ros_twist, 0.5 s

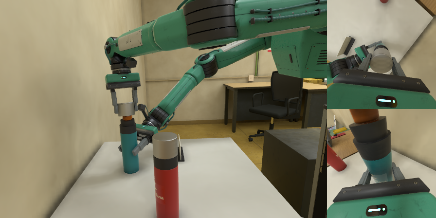R 707 250 84, 35 87 -34, 93 -37 0, 57. L 709 239 231, -10 15 -98, 83 56 0, 57. Camera 439 885 388, 20 -95 -23, -98 -20 -4

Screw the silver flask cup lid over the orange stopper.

right_twist: {linear: {x: 0.000, y: 0.000, z: 0.000}, angular: {x: 0.00, y: 0.00, z: 0.00}}
right_gripper: {position: 0.040}
left_twist: {linear: {x: -0.009, y: 0.011, z: -0.028}, angular: {x: -0.12, y: -0.07, z: 0.00}}
left_gripper: {position: 0.040}
